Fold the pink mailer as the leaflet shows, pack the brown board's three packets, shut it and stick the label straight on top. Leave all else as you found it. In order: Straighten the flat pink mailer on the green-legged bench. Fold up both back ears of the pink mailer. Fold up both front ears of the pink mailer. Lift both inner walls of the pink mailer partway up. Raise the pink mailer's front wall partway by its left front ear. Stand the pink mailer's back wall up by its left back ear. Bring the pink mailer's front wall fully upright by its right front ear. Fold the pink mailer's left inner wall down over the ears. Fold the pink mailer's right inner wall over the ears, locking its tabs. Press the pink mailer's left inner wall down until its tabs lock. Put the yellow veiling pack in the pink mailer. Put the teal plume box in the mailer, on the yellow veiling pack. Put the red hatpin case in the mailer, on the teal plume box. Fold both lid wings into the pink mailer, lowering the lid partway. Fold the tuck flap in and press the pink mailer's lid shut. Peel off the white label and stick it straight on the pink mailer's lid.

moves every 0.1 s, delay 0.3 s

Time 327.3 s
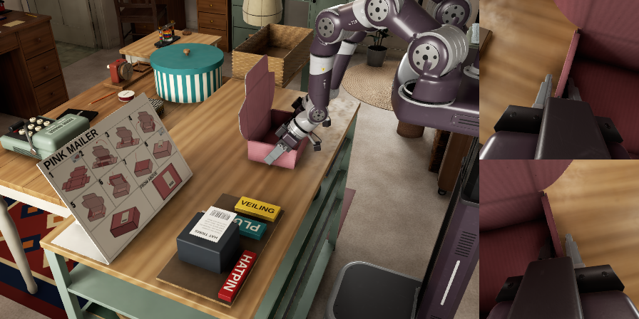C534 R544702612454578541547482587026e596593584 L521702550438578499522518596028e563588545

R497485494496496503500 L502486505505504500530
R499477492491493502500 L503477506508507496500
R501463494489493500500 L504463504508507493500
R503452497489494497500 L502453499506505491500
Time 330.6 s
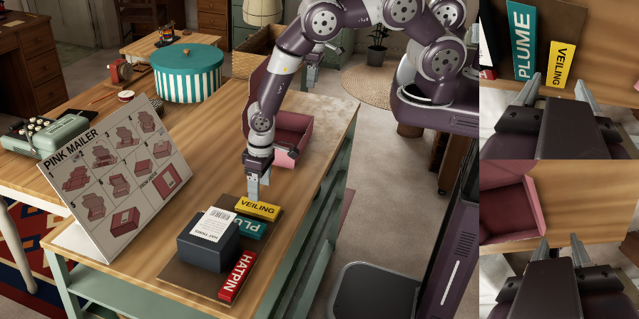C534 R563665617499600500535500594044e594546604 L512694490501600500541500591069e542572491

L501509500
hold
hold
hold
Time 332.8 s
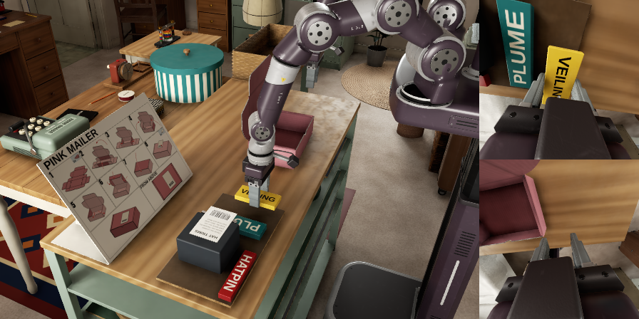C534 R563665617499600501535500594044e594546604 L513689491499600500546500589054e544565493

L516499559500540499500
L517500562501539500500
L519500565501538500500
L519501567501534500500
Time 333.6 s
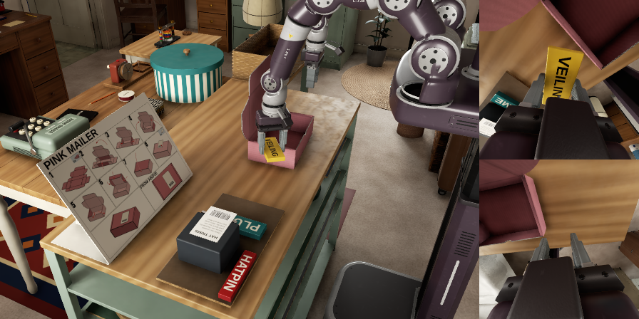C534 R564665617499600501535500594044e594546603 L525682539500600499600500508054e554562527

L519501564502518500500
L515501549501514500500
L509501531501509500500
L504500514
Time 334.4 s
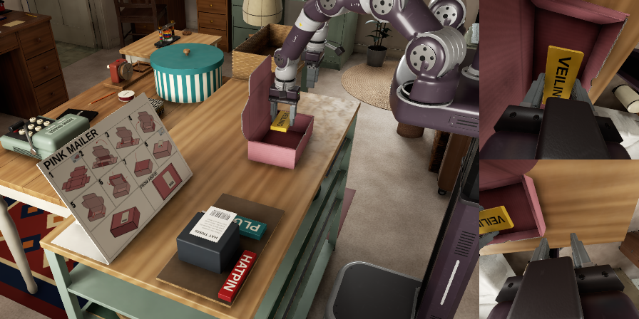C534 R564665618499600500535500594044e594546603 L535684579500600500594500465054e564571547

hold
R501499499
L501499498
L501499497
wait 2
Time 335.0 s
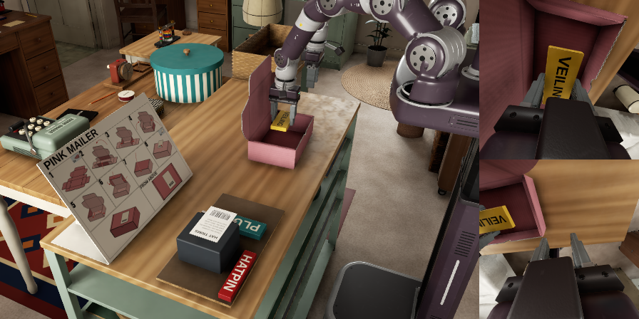C534 R564665618499600500535500594044e594546604 L535684580500600500594500465054e564571547

hold
L499518500
L498537500500501500500
L497547499
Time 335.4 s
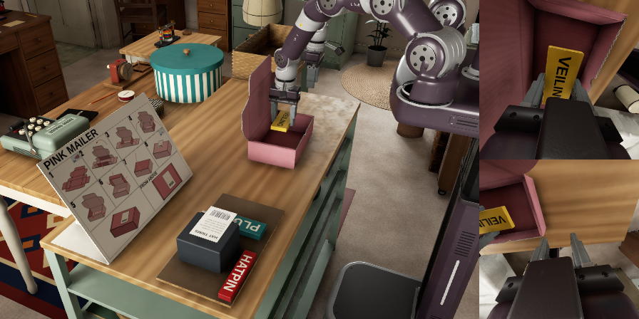C534 R564665618499600500535500594044e594546604 L535684579500600500594500465054e564570547

L497543500500501501500
L499532499
L501518499501501501500
L501507499
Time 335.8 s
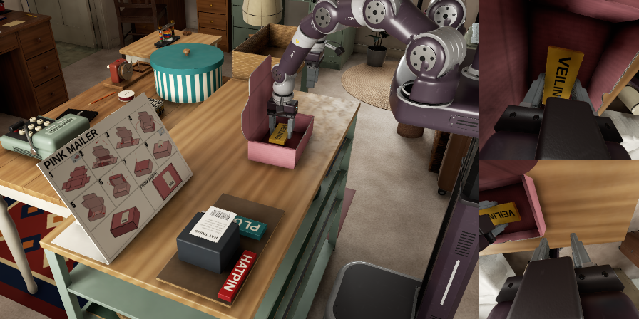C534 R563665618499600500535500594044e594546603 L534701579501600499593499464054e561587549

hold
hold
hold
L501499499500500500511
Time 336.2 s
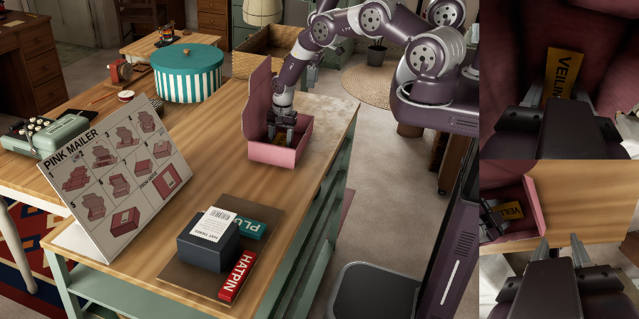C534 R564665618499600500535500594044e594546603 L534707579500600500593500463054e561591549

hold
hold
hold
L500489499
L500473499
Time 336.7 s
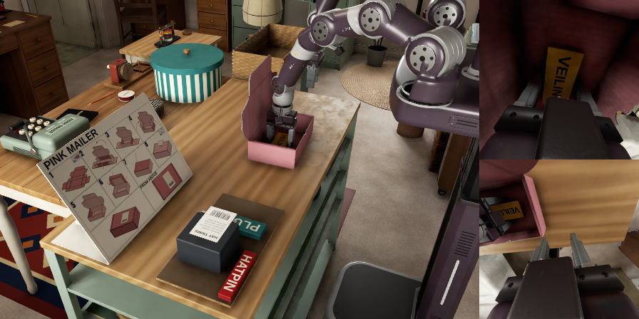C534 R564665618499600500535500594044e594546603 L534707579500600500593500463065e561592549

L500454496500499500500
L499441491
L495447474500497499500
L489467451500493499500
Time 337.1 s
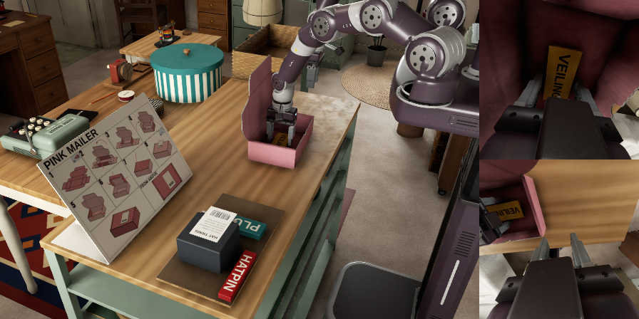C534 R564665618499600500535500594044e594546604 L534699579500600500593500463065e562581548

L484486435499490499500
L483495430499489500500
L482498429499486500500
L483498429499483500500
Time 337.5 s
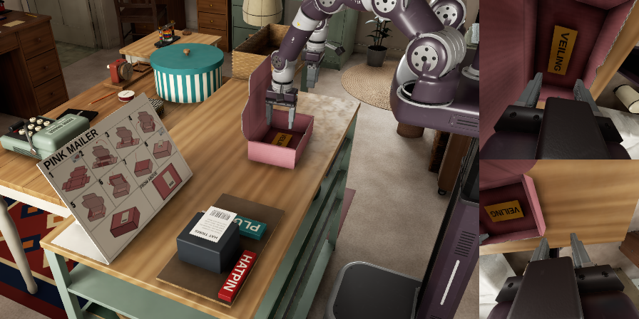C534 R564665618499600500535500594044e594546604 L530681565500600501595500470065e559564537

L483498428499478500500
L483498429499474500500
L483499429499469500500
L484499429499466500500
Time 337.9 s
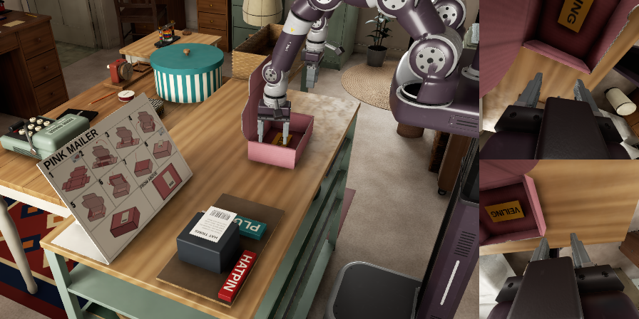C534 R563665617499600500535500594044e594546604 L523680536500600501600500492065e551559519

L484499428499462500500
L484499430499461500500
L484500432499460500500
L483499432498460500500
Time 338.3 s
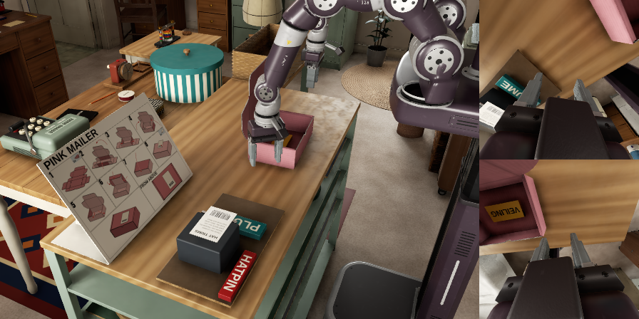C534 R564665617499600500535500594044e594546604 L515680506500600501593500538065e546559499

L486499441498465500500
L491499460499477500500
L496499478499487500500
L499499491499494501500
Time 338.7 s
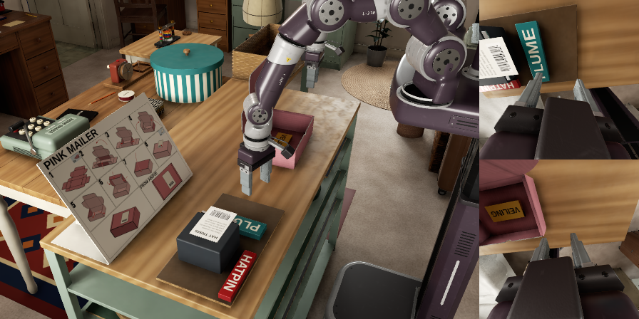C534 R563665617499600500535500594044e594546604 L508680477500600501557499582065e544562481

L501499497499498501500
hold
L501499500
hold
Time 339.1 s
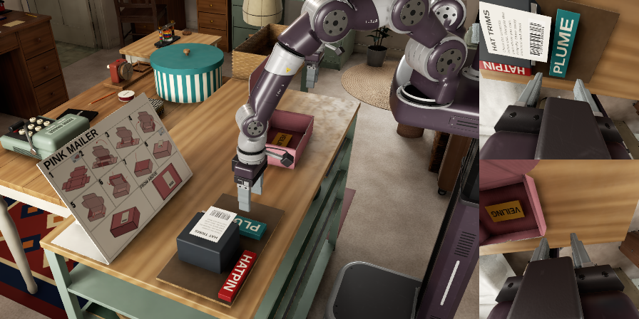C534 R563665617499600501535500594044e594546604 L506680469500600500542500591065e544563478

hold
hold
hold
L502498502
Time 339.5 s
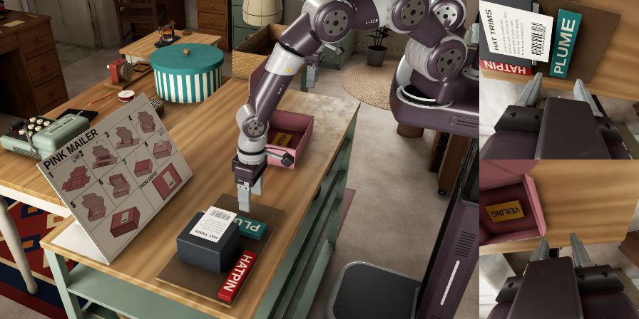C534 R563665617499600501535500594044e594546604 L506680469500600500541500591065e544564478

hold
hold
hold
L503520500500500500495
L504541501
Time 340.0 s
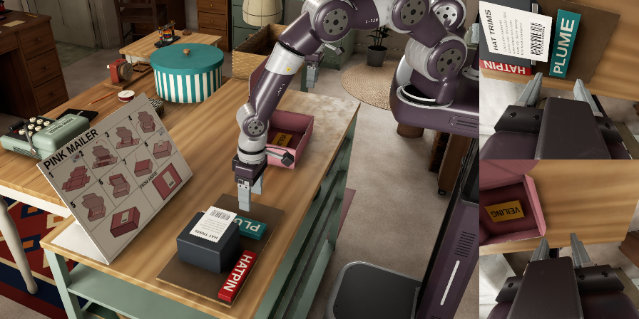C534 R563665617499600501535500594044e594546603 L506680469500600500541500591065e544563478

L503550501
L501548500
L501536500
L501522500
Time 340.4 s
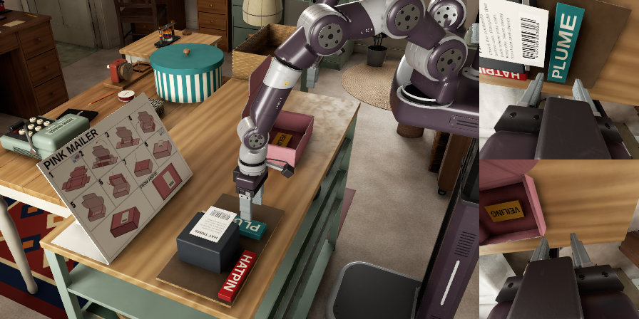C534 R564665617499600501535500594044e594546604 L507694469501600500541500591060e541575477

L501509500
hold
hold
hold
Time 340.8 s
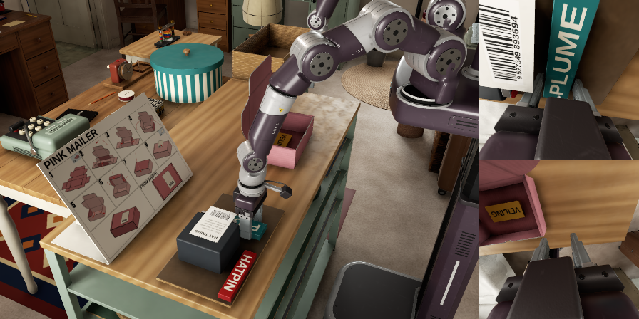C534 R563665617499600501535500594044e594546604 L507705469500600500541500591060e540585477

L501499501500500500496
hold
L501498500500500500496
L501498500
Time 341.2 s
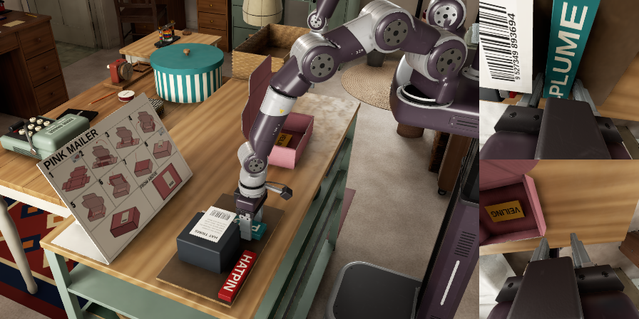C534 R563665617499600501535500594044e594546604 L507705469500600500541500591058e540585477

L501499500500500500496
L501499501
L501499501500500500496
hold
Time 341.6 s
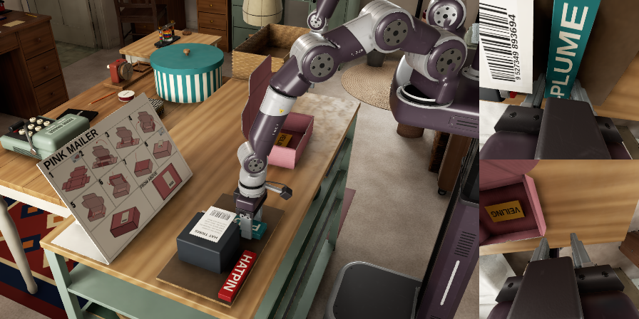C534 R563665617499600501535500594044e594546604 L507705469500600500541500591050e540585477

L501496500500500500496
L502492501
L504487503
L507484506
L506471505
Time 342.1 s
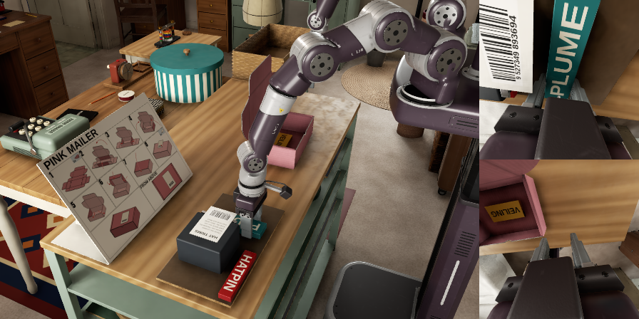C534 R563665617499600501535500594044e594546604 L507704469500600500541500591049e539585477

L504452503
L503438504500501500500
L504435508500504500500
L507447521501514499500
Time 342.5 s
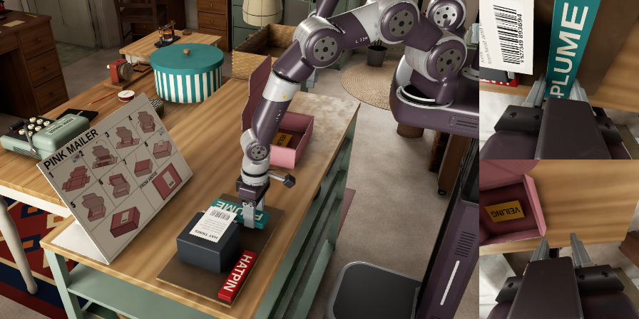C534 R563665617499600501535500594044e594546603 L508694471500600500541500591049e541577478

L511470541501527499500
L513489554500535499500
L513497558500538499500
L514499559500539500500
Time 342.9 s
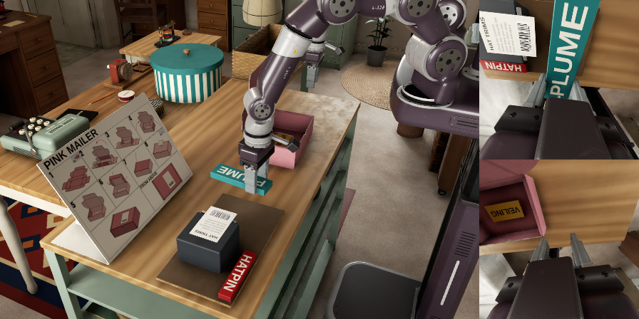C534 R564665617499600501535500594044e594546604 L510671477499600500554500584049e548555482

L515500560501539500500
L516501562501538500500
L516502565501536500500
L516505565501533500500
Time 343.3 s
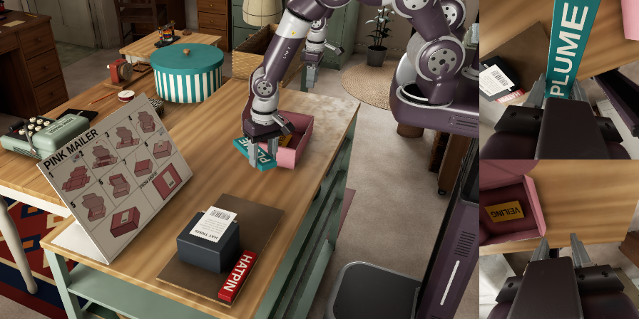C534 R563665617499600501535500594044e594546603 L516670505500600499593500536049e551551501

L516508566501530500500
L515512564501524500500
L515515563501518500500
L516518564502513499500
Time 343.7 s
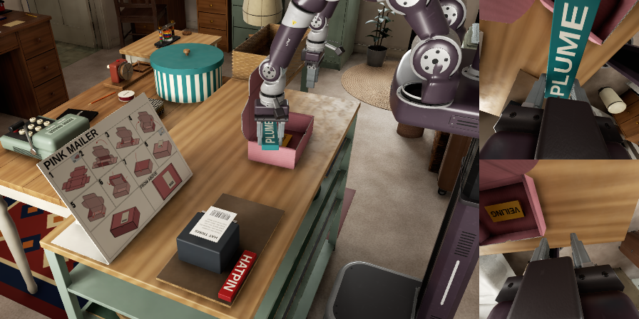C534 R564665617499600501535500594044e594546603 L522672532500600499599500487049e554553519

L515520563502509500500
L513518553501506500500
L509512536501504500500
L506506520
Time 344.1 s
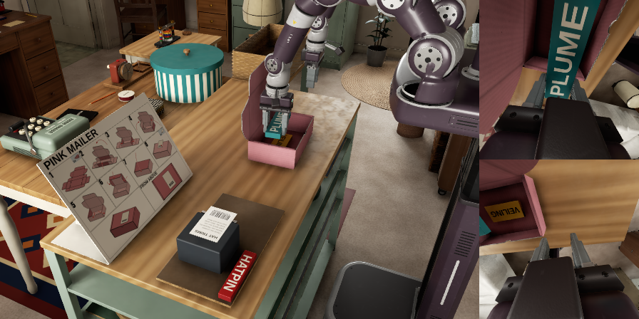C534 R564665618499600501535500594044e594546603 L527679556500600499595499468049e557560532

L503502508501501500500
L502501502
L501500500
hold
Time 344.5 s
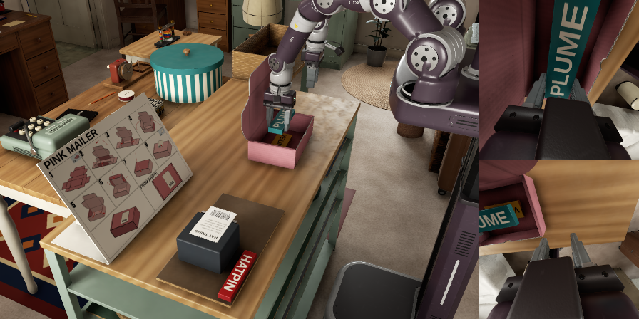C534 R564665618499600500535500594044e594546603 L531684570500600500593500464049e560568542

hold
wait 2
L500499498
hold
hold
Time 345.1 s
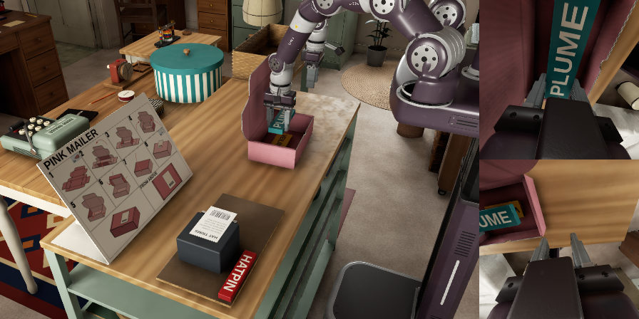C534 R564665618499600500535500594044e594546604 L531684570500600500593500463049e560569542

hold
L500515499
L500531500
L500539500501501501500
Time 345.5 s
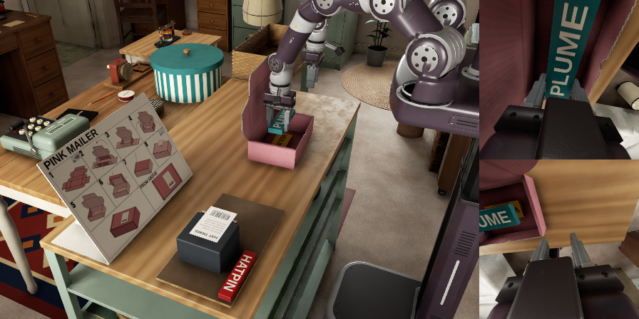C534 R564665618499600500535500594044e594546604 L530684570500600500593500463049e560568542

L500536500
L501527499
L501516499
L501507499
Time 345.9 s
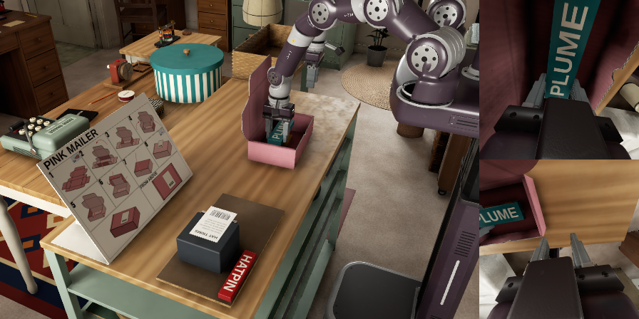C534 R563665618499600500535500594044e594546603 L530699570500600500593500463049e558581544

hold
hold
hold
L501500499500500500510
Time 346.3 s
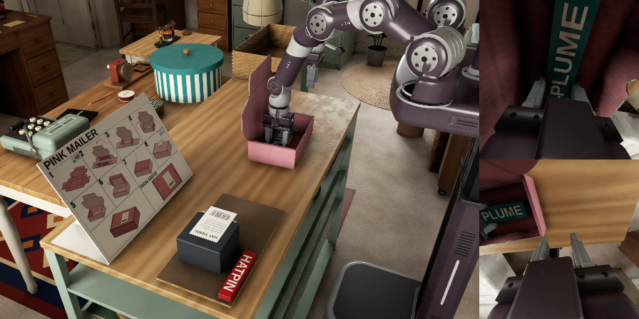C534 R564665618499600500535500594044e594546603 L530703570499600500593501463049e557586544

L501500499500500500509
hold
hold
L501490499
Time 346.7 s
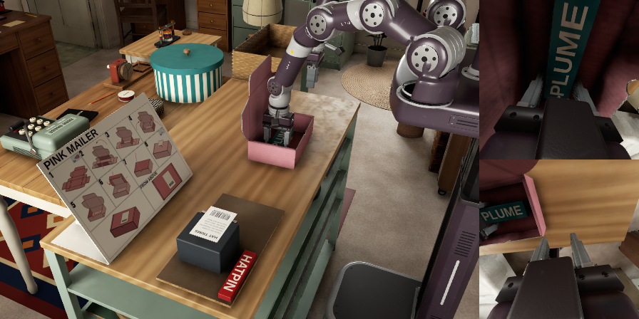C534 R564665618499600500535500594044e594546604 L530703570500600500593500463058e557586544

L501473499
L499458494
L497447484
L494454467
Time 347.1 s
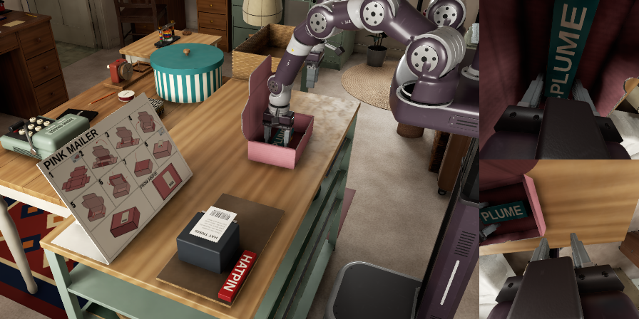C534 R564665618499600500535500594044e594546603 L530698570499600500593501463058e558581544

L489474447
L486491435
L484497431
L484498430
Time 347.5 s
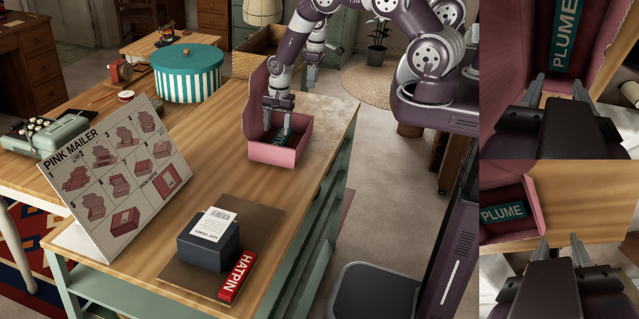C534 R564665618499600500535500594044e594546604 L527681557499600501593501462058e557563534

L485498430
L486498431
L486499430
L485499430499501500500
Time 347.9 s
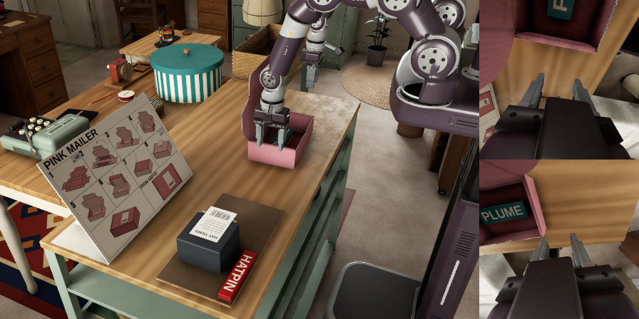C534 R563665617499600500535500594044e594546604 L520680528500600501593501462058e550560516

L485499430
L485499430
L485500430499501501500
L485500430
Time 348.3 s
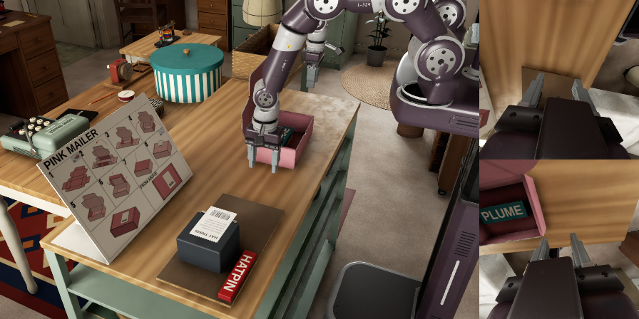C534 R564665617499600500535500594044e594546604 L514680499500600502592500462058e546560497

L486499432498501500500
L486499431
L485499430
L485499431499501501500
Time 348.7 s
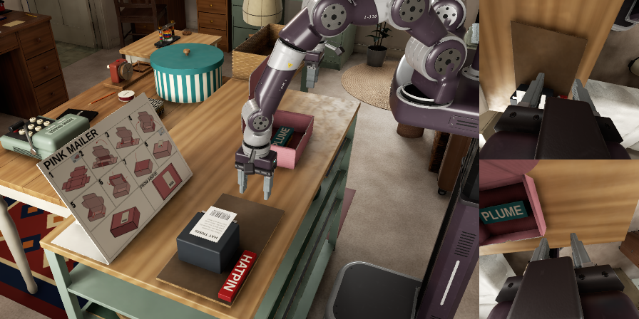C534 R563665617499600500535500594044e594546604 L508680474500600502592501461058e545562482

L485499431
L489499441
L493499461
L496498478
